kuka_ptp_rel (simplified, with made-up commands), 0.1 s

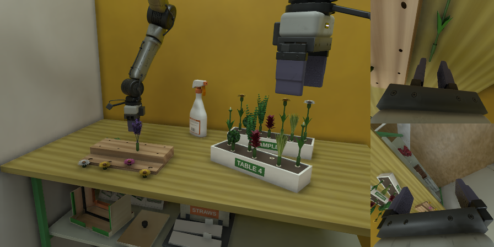R joints 76 -3 -98 50 -96 75 -125, 605 57 386, 0 0 -100, 0 -100 0, 94. L joints -45 51 -56 89 -34 -31 -50, -170 366 82, 0 0 -100, -53 85 0, 28. Torso joints 722. Base. Camera 753 -421 454, -60 74 -28, 78 63 1

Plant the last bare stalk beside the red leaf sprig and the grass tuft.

L: PTP_REL {A1 0.65, A2 -0.81, A3 -0.30, A4 -1.55, A5 -0.55, A6 0.61, A7 -0.51}
